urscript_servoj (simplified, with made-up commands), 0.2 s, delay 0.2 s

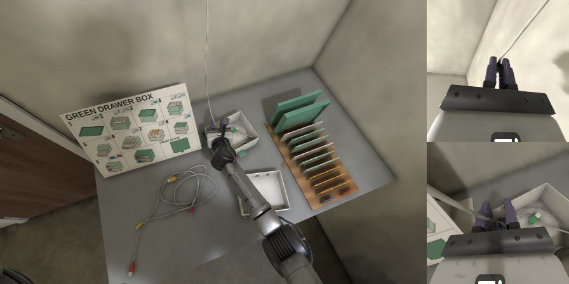R joints 27 -4 -53 65 -40 -28 -116, 596 118 100, 87 38 -32, 40 -92 0, 25. L joints 138 23 -81 54 100 -60 -147, 587 124 1009, 84 -50 -22, 42 84 -34, 10. Torso joints 577. Base. Head 17 66. Camera 217 18 802, 39 12 -91, 29 -96 0
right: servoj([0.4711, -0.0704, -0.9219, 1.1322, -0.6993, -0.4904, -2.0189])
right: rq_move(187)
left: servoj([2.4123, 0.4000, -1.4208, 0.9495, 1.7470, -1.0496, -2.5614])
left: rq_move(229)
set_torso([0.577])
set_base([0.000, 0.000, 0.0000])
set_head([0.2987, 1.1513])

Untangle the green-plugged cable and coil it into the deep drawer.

right: servoj([0.4639, -0.0482, -0.9391, 1.1919, -0.6600, -0.5277, -2.0485])
right: rq_move(79)
left: servoj([2.4120, 0.4006, -1.4213, 0.9511, 1.7459, -1.0482, -2.5598])
left: rq_move(255)
set_base([0.000, 0.000, 0.0003])
